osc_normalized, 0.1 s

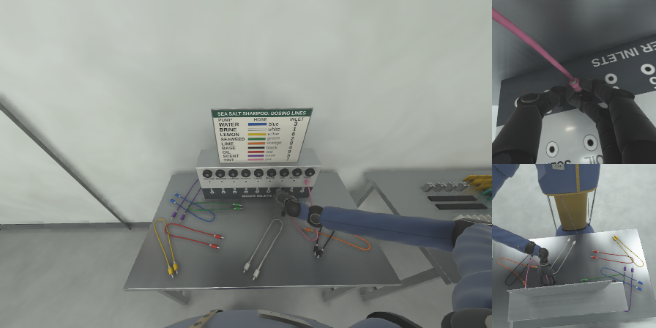R 735 -230 941, 78 -2 -63, 23 94 25, 0, tips 0 -11 176, 15 17 178, -15 -1 173. Base. Camera 136 -9 1749, 73 -1 -68, -1 -100 0

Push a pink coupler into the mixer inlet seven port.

[0.000, 0.000, 0.000, 0.000, 0.000, 0.000, 1.00, 0.000, 0.000, 0.000, 0.000, 0.000, 0.000, 0.000, 0.000, 0.000, 0.000, 0.000, 0.000]
